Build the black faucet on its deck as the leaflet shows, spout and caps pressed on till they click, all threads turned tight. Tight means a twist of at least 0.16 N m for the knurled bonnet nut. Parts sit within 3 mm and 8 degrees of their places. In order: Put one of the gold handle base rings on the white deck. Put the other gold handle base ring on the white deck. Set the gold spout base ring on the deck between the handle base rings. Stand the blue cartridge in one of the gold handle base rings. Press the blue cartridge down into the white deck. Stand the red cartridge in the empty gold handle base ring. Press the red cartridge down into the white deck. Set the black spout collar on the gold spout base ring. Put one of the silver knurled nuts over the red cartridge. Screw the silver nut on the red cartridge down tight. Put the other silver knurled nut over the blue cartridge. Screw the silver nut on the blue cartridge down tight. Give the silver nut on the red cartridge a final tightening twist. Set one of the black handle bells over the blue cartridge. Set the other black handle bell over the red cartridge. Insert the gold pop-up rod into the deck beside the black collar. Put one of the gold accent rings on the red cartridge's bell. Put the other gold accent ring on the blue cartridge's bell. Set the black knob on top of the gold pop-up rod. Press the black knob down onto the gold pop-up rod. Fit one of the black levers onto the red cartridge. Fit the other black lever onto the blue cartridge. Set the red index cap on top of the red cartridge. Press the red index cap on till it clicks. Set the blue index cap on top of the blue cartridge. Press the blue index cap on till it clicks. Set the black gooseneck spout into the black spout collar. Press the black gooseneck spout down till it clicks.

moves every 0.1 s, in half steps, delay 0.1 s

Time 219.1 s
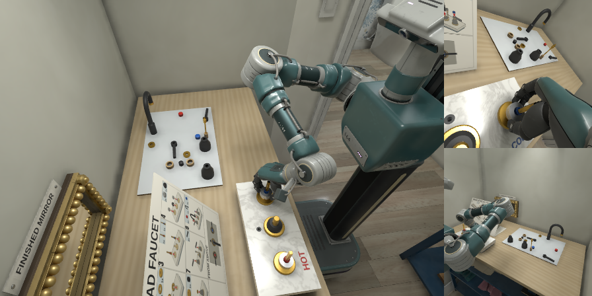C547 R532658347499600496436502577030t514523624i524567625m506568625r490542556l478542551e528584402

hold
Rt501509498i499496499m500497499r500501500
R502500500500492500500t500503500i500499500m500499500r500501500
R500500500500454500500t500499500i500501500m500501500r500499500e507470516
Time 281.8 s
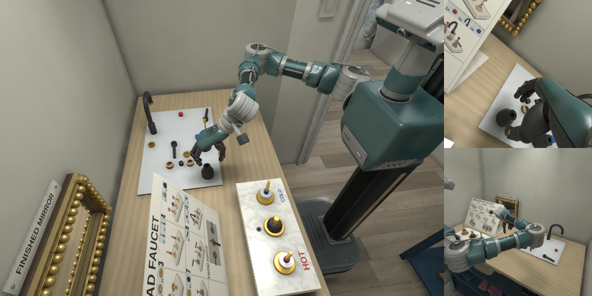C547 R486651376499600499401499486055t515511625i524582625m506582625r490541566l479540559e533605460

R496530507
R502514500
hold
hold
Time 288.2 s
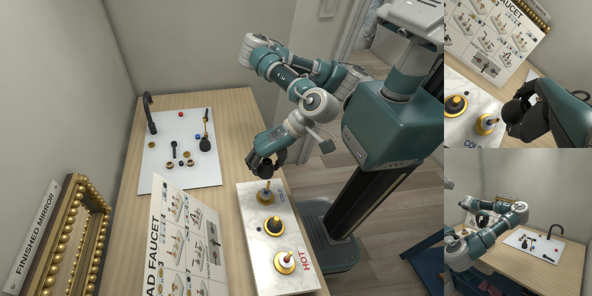C547 R529630349499600499401498486042t515517624i524574625m506574625r490542556l478542551e527584431

R521536490498500501500
R514536493
R507536497
R502540499
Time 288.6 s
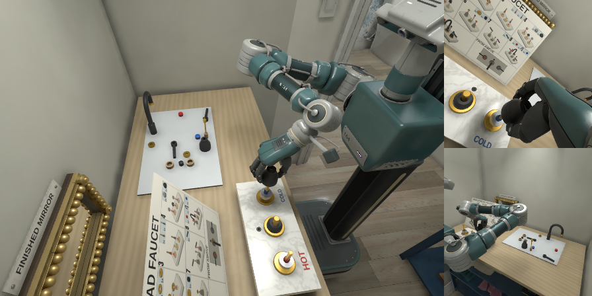C547 R532638347498600498401498486042t515517624i524574625m506574625r490542556l478542551e526588428

R502544499
R505546497
R505542497
R502532499e498512500
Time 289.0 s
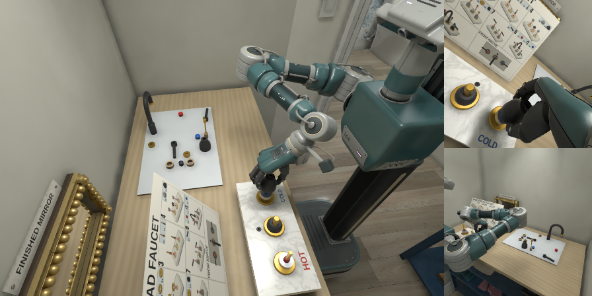C547 R532647347498600498401498486042t515517624i524574625m506574625r490542556l478542551e525593427

R502522499
hold
R502504499
hold
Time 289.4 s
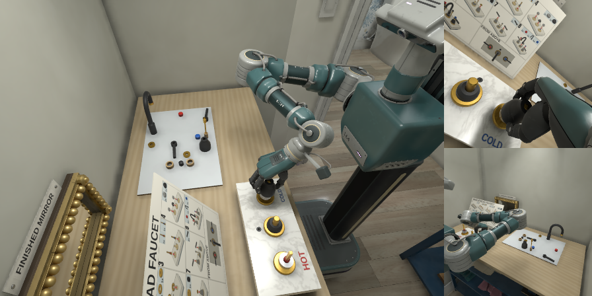C547 R532652347498600498401498486042t515517624i524574625m506574625r490542556l478542551e524596426

hold
R501510496501500502500
R501520496503500503500
R501528496
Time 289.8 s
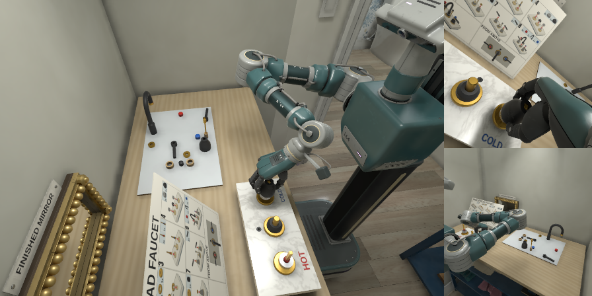C547 R532653347498600498401497486042t515517624i524574625m506574625r490542556l478542551e524596426

R500530498
R502526499
R502518499
R502508499
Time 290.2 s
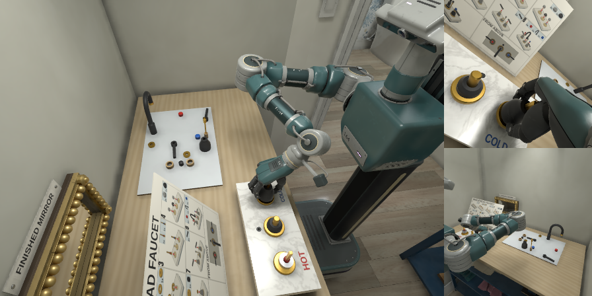C547 R532659347497600500401497486042t515517624i524574625m506574625r490542556l478542551e524599424

hold
hold
hold
hold
R502502499
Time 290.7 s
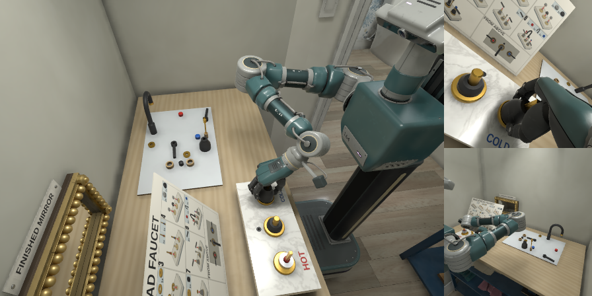C547 R532660347497600499401497486042t515517624i524574625m506574625r490542556l478542551e523600424

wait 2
Rt500506499m500497499r500501499
Rt500502500i500499500m500499500r500501500
Rt500499500i500501500m500501500r500499500
Rt500499500i500502500m500501500r500499500
Rt500498500i500502500m500502500
Rt500498500i500503500m500503500
Rt500495500i500506500m500506500r500500501l500499501
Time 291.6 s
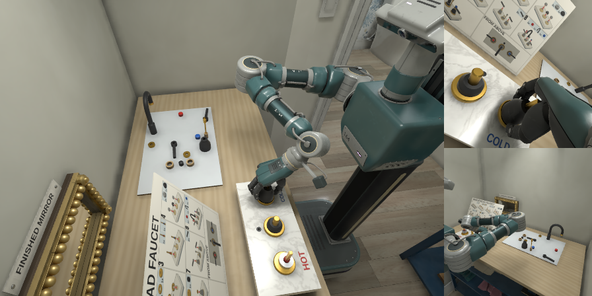C547 R532660347497600500401497486045t514515624i524576625m506576625r490542556l478542551e523600424

Rt500497500r500499504l500499504
Rl500499503
Rt501500500r500499506l501499506
R500498498
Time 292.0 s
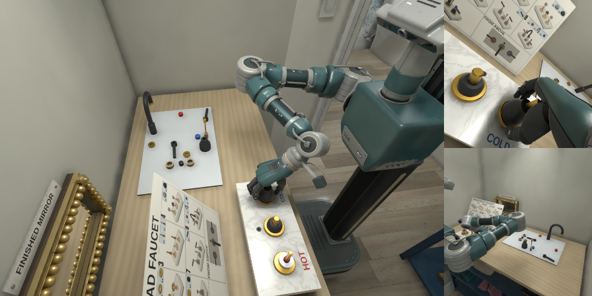C547 R532660347497600500401497486055t514512624i524581625m506581625r490541559l478540554e523600424

R500486498r500500504l501499504
R500470500r500500502
R502460500502498500500r500500502
R499458504502492500500
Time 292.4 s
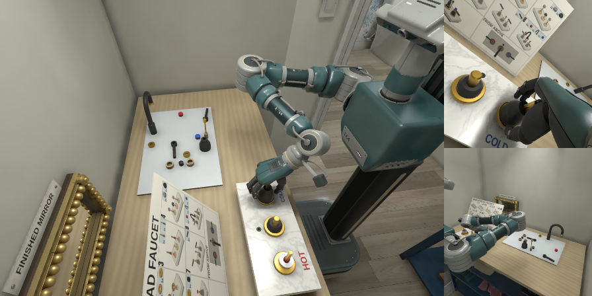C547 R532657347497600500401497486055t515512624i524582625m506582625r490540565l479539559e524599425

R485464521500474500500e511478568
R467472544500456500500e523484619
R451484567500440498500
R443492577500430498500
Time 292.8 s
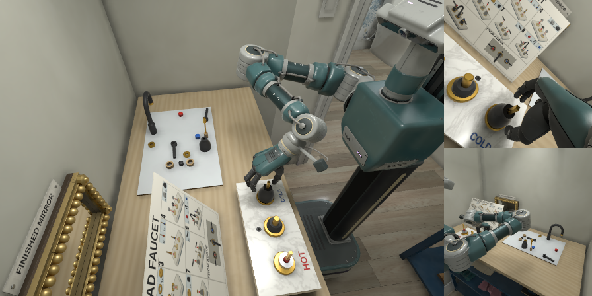C547 R528650351497600500405497470055t515512624i524582625m506582625r490540566l479539559e526594437

R440498580500426498500
R440500578502426500500e576514631
R442502573502432500500e567508598
R445502567500436500500e552512566
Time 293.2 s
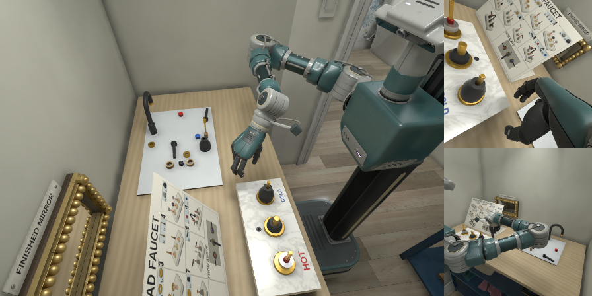C547 R516649368498600500431499428055t515512624i524582625m506582625r490540566l479539559e539599468

R448506564500438500500e538520546
R448506566500436500500e524520528
R447506568500436500500e509522512
R444506571500430500500e496526499
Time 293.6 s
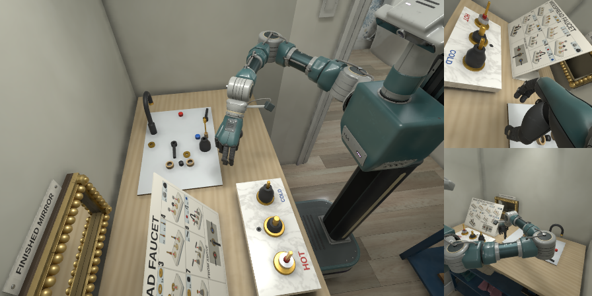C547 R505650382499600499468499405055t515512624i524582625m506582625r490540566l479539559e547601478

R441508577502426500500e485526486
R439510578502422500500e470524468
R439510578501422502500e458520453
R441516577502424500500
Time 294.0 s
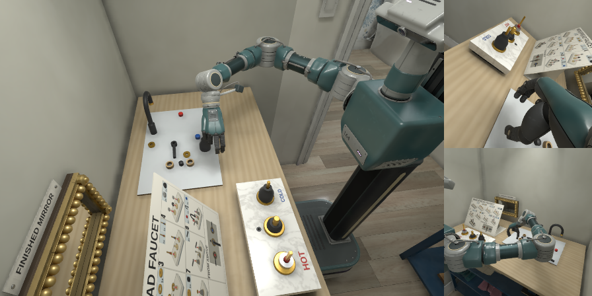C547 R492652398499600499517499402055t515512624i524582625m506582625r490540566l479539559e544606476

R444520571502430500500
R459524552502442500500
R476522533502458500500
R492516515504478501500e484498474
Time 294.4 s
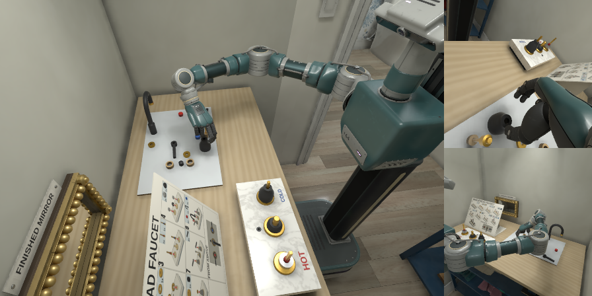C547 R481656413499600498561499420055t515512624i524582625m506582625r490540566l479539559e536609464

R499506504504492501500
hold
hold
hold
